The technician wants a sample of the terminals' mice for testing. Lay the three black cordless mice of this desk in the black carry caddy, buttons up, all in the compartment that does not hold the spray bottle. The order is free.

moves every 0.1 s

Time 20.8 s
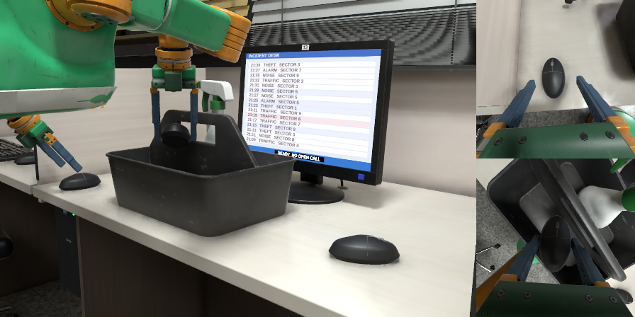C510 R468536495498598520600500507060e494488439 L395561549545578544570500428080e351501476

R500513500500499499500 L503511505500501500500
R501526499501499499500 L506520510500502500500
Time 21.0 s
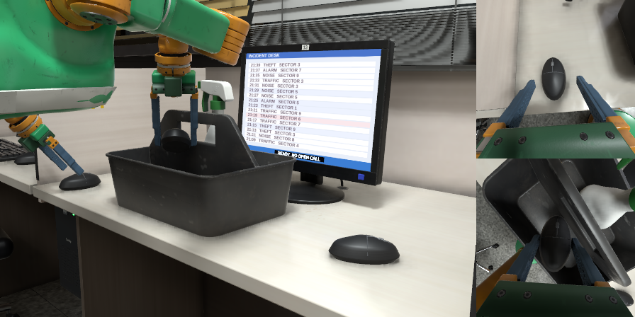C510 R468540496499598520600499508060e494489439 L396565551546578543569500428080e352502478

R501537499 L507522511500502500500
R500543499 L508520509
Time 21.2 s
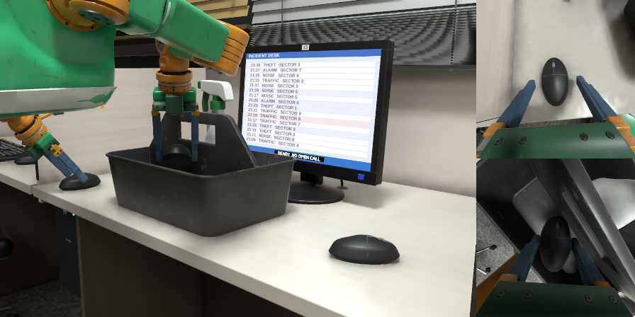C510 R469546496499598521600499508060e493493438 L398569553547578543568499427080e355505481

R500546498 L506514506501501500500
R499544497 L504509503501501500494
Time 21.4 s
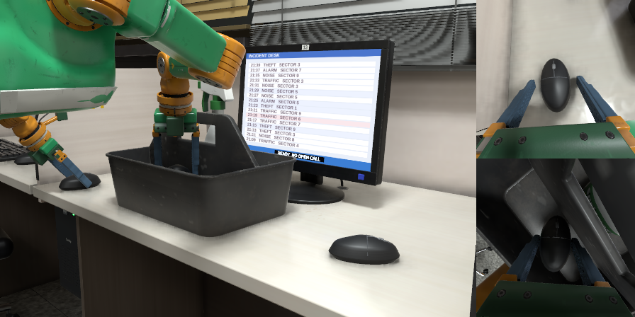C510 R469559496499598521600499508060e492497437 L399573555547577542567500426080e358507483

R499535497 L502505500
R500525498 L500502499500500501494
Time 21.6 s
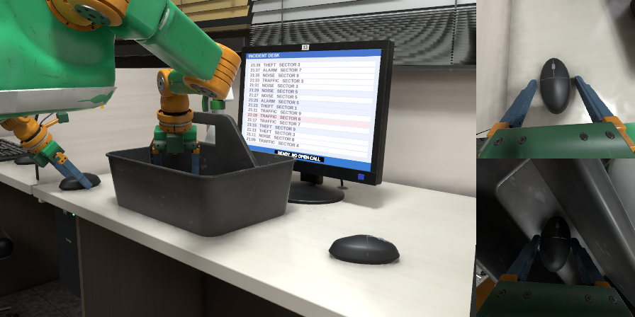C510 R468566496499598521600499508060e490501436 L400574555547577542567500426068e359508484

R500518499
R500513499 L500499499500500500494
